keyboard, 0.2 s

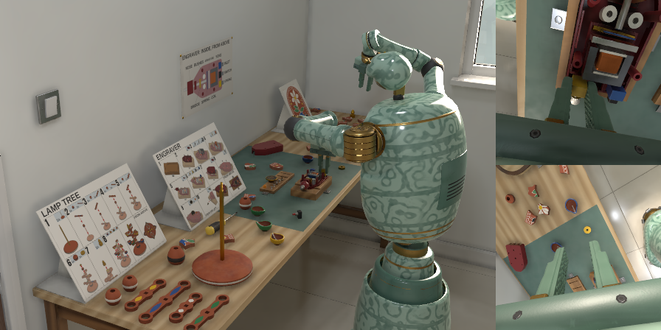R 492 700 2611, -3 97 26, 71 20 -68, 29. L 318 1009 2446, 1 100 1, -88 1 47, 17. Base. Camera 1079, 0 38 93, 100 -1 0

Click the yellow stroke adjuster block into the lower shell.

L> d1 f2 x7
